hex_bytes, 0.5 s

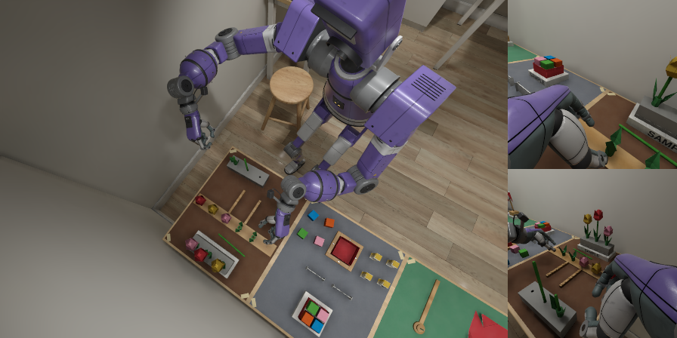R -191 830 395, 49 87 -11, -23 0 -97, 9, tips 18 30 107, 18 64 108, 7 43 74, -10 40 66. L 2 931 56, -64 74 -21, -31 0 95, 27, tips 15 -18 125, 15 -76 126, 6 -43 74, -10 -40 66. Base. Camera 998, -4 95 32, 100 4 0

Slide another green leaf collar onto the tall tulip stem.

800800800800800800E8C8008008008008008008008008008008008008047F59D48138017EACC17FE7B17F980284C7F9800800800800800800800800800
